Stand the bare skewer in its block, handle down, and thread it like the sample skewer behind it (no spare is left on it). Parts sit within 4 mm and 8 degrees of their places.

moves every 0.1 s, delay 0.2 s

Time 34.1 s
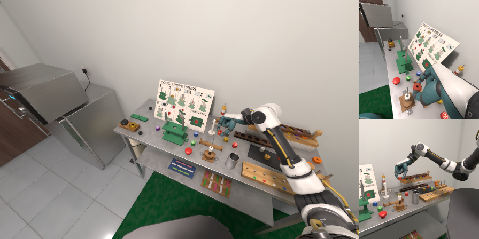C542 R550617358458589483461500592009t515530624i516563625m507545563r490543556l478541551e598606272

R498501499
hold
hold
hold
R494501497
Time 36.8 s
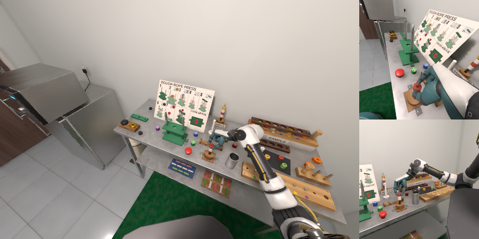C542 R544643356459589482461500592009t516530624i516563625m507545563r490543556l478541551e584620265

R504496502t500495500i500505500
R510490505t500489500i500511500m500499505r500498504l500500503
R517484507500501500500t499492500m500500506l500499503
R523483508500503500500m500500506r500498507l501498506
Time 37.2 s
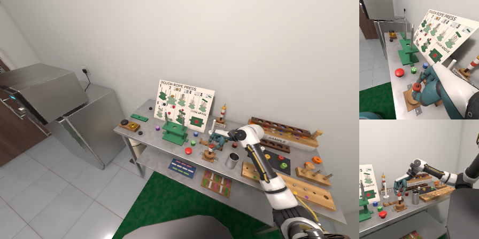C542 R545642356459589482461500592014t516527624i516566626m507545563r490543556l478541551e585619265

R534484509500508500500i500501500m499500506r500499504l500499503
R545489509500513500500r500500504l500500503
R553496506500516500500m500500503r500500502l500500502
R556501503500517500500r500500502
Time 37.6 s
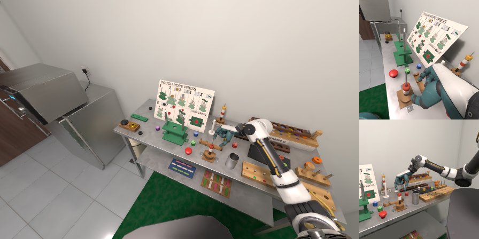C542 R554636359458589484465500594026t515519624i515575626m507544571r490541562l478540556e594612267

R557505501500517500500m500500501r500500502
R556506499500516500500l501500501
R556507498501516500500r500499501
R556507498501515500500
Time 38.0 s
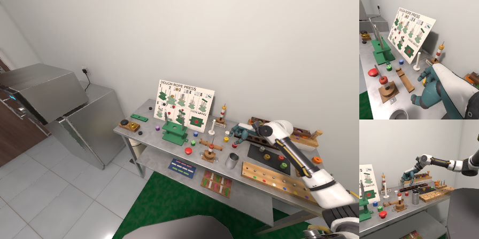C542 R576635362455589493487501599026t515518624i516575626m506544574r490541565l478540558e609598260

R556507498500514500500l500499501
R556507498500514500500
R556507497500514499500
R556508497500514499500
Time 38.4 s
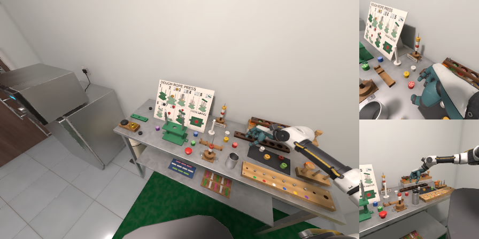C542 R599638362454589503507500600026t515518624i516575626m506544574r490540566l479539559e618582256

R554510498500514499500
R550514499500514500500
R538519500500513500500
R523523501500511500500
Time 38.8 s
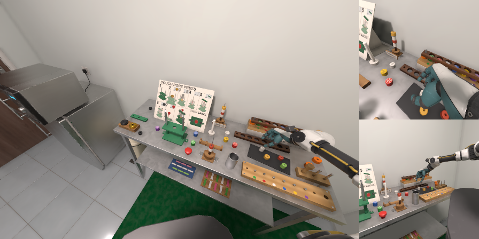C542 R621641361456589512526500596026t515518624i516575626m506544574r490540566l479539560e620576256

R508521502500508499500
R498517503
R494511502
R495507501500501500500
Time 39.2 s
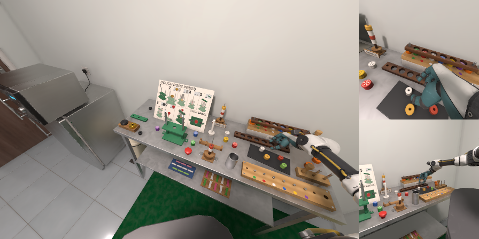C542 R633649362458589519541500591026t515518624i516575626m506544574r490540566l479539560e616586257

R497504500
hold
hold
hold
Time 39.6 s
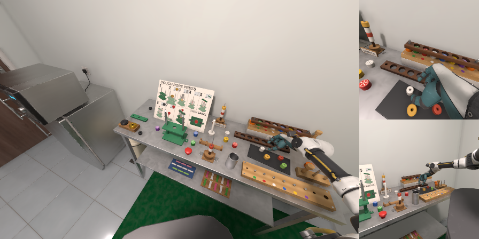C542 R632652363459589519542500591026t515518624i516575626m506544574r490540566l479539560e614590257

R495508502t500502500i500497500
R491516504t500507499i500493499m500500498r500501498l500501498
R488521505t500502500i499498500m500500501r500501500l500501500
R488519504t500505499i500495499m500500499r500500499l500500499
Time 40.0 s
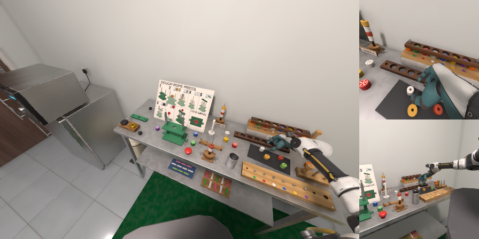C542 R631654363459589519542500591024t515520624i516573626m506544574r490540566l479539560e613591258

R491515503t500500501i500499500m500500501r500500501l501500501
R494510502t500504500i500494499m500500499r500500499l501500499
R497505501500499499500t500499500i500502500m500500501r500500501l500500501
Rt500499500
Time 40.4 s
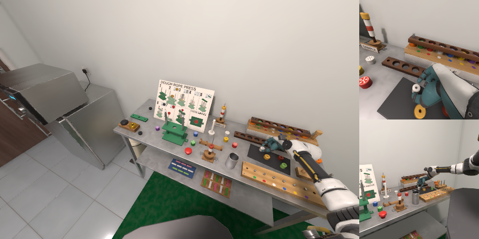C542 R627661365459589519542500591018t515524624i515569625m506543573r490540565l479539559e608599260

R499500500500500500500
hold
hold
R499501499t500505500i499497500
hold
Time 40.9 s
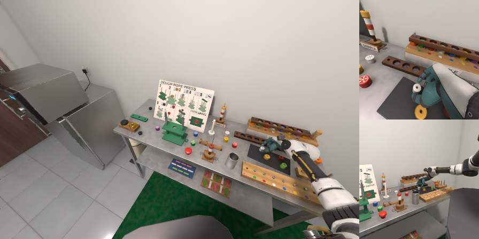C542 R627662365459589519542500591019t515523624i516571625m506544574r490540566l478539560e607600261

Ri500497500
Rt500504500i500496500
Ri500496500
R498499500t500504500i500496500
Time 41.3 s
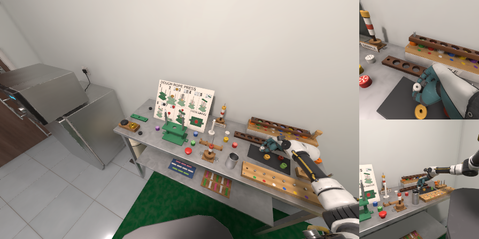C542 R627662365459589519542500591013t515528624i515568625m506543574r490540566l478539560e607600261

R498492500t500504500i500496500
R498482499t500501500i500498500
R493469499500497500500t501505498i501494498m500500498r500500498l501500498
R485461498500493500500t500507497i501492497m500500497r500500497
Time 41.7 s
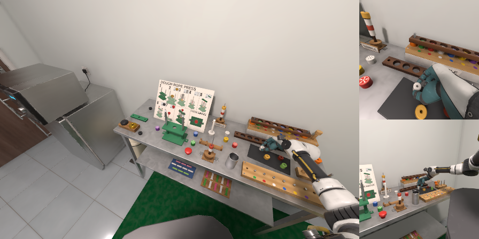C542 R627660365459589519542500591009t515531625i515565626m506543574r490540566l478539560e608599260

R470460497500489500500t501507498i501493498m500500497r500500497l501500497
R457465496500487500500t501508498i501493498m500500497r500500497
R448471495499486500500m500500497r500500497l501500497
R445475495499486500500m500500497r500500497
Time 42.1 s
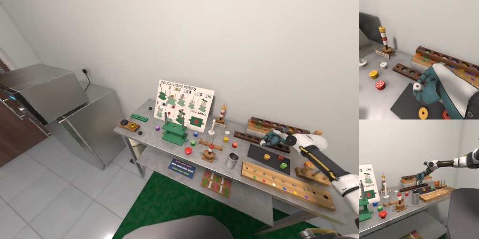C542 R619645364457589515532500595007t515531624i515563625m506544571r490540563l479539557e615588256

R443477495500486501500
R444479495500486501500m500500497r500500497l500500498
R444480496500486501500
R443480496500486500500m500500497r500501497l500500498
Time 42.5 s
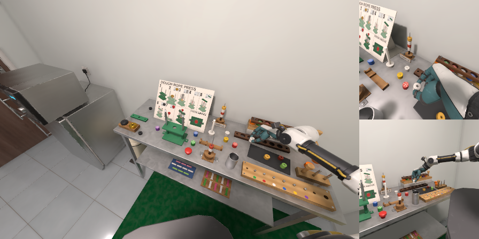C542 R598635362455589506514500599006t516532624i515563625m506544568r491540560l480539555e620578255

R443479496500486500500
R443478495500486500500m500501498r499501499l500501499
R445478496500487500500
R446478496500487500500m500501499r499501499l500501499
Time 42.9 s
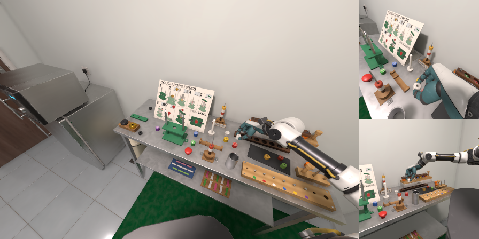C542 R576627360455589497495500600006t516533624i515563625m507544564r491541557l479539552e617583257

R454480497500489501500
R462483497500492501500
R473487497500494500500t500506499r500502499l500501499
R481491498500496500500
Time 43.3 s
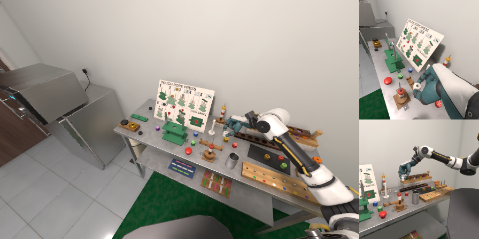C542 R557618358456589490479500598006t516533624i515563625m507545563r490541556l478541551e607598264

R488494499
R492497499
R495499499500499500500
hold
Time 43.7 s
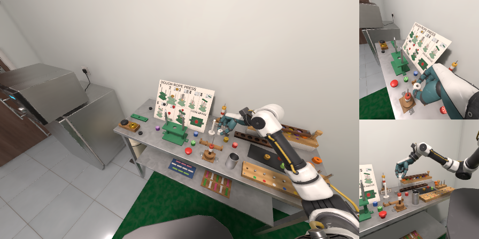C542 R550614357456589488474500597006t515533624i515563625m507545563r490543555l478542551e601604268

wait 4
R499501500
hold
hold
hold
